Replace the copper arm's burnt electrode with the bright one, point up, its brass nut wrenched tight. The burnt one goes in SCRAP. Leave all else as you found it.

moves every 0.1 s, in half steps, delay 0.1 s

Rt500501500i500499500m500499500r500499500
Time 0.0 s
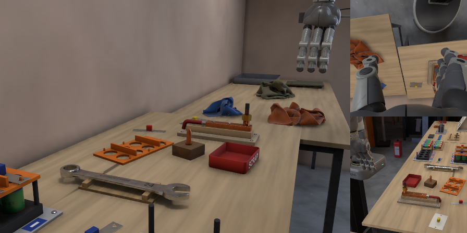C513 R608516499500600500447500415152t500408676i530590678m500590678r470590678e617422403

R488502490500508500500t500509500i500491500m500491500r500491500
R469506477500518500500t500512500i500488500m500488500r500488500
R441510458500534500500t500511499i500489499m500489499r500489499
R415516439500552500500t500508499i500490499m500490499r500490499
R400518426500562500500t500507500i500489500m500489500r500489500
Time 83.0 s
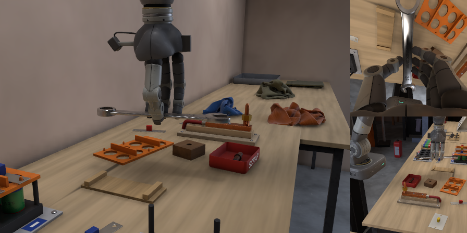C513 R489537410504600505526494596019t500475675i530516678m500517679r470519679e576432410

R451524447500518500500
R457530455499514502500
R466536466499512502500
R474540474499510502500e465524505
R482548482499506502500
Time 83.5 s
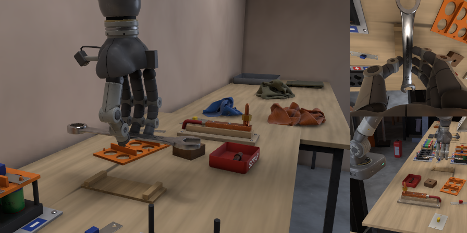C513 R477545397505600505540494591019t500475675i530516678m500517679r470519679e563440409

R489550489
R496540493
R499526498
R501512502500502500500
hold
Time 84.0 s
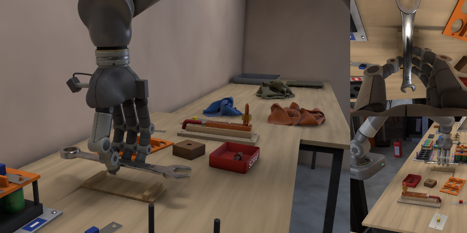C513 R474556395504600505542494591019t500475675i530516678m500517679r470519679e558444410

hold
hold
hold
R501512498
R501528498498500499500
R501534498
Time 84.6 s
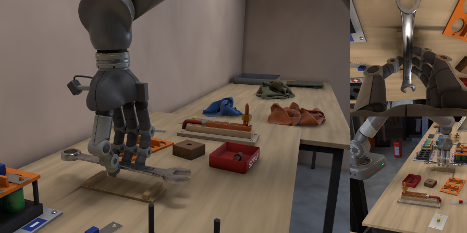C513 R474560395504600504542494591019t500475675i530516678m500517679r470519679e557445410

R500532500499500498500t500516494i500492497m500492497r500490496
R501522498t500505498i500497499m500497499r500497499
R500510500t500499500i500501500m500501500r500501500
Rt500497500i500502500m500502500r500502500
Rt500496500i500503500m500503500r500503500
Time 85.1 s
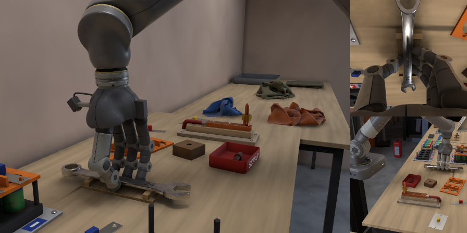C513 R474564395505600504542495591022t500474675i530518678m500519679r470521679e555446410

Rt500495500i500504499m500504499r500504499
Rt500492501i500509500m500508499r500507499
Rt500492501i500508500
R500498500t500495501r500503500
R502468499t500501500r500501500
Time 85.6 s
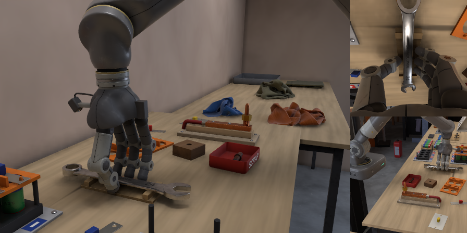C513 R474565394505600504542494591037t500467676i530526678m500527678r470528678e555447410

R507436498499500502500t500498500i500507500m500506500r500506500
R519410493499500504500t500491500i500513500m500513500r500513500
R530400490497500503500
R537392486496500505500e573452491
R539394486496500505500
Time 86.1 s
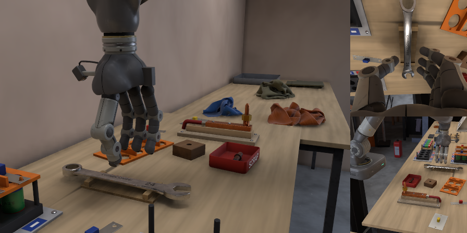C513 R479544393502600502542497591056t500460676i530539678m500539678r470539678e570435408

R532416490497500503500
R521444491
R509474496
R502492499498500499500
hold
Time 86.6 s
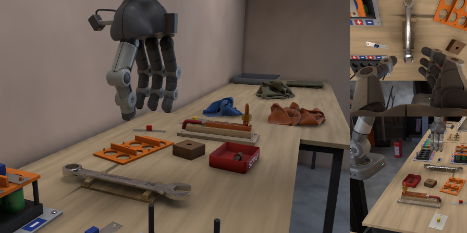C513 R485527390499600500542500591060t500458676i530540678m500541678r470541678e579430405

hold
hold
hold
hold
hold
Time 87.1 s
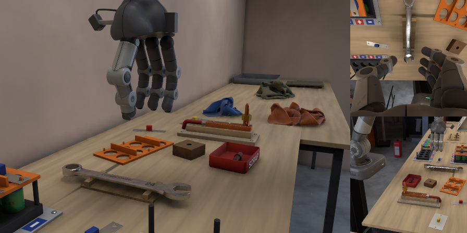C513 R485527390499600500542500591060t500458676i530540678m500541678r470541678e579430405

hold
hold
hold
hold
hold
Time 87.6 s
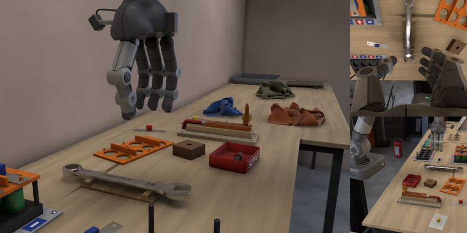C513 R485527390499600500542500591060t500458676i530540678m500541678r470541678e579430405

done
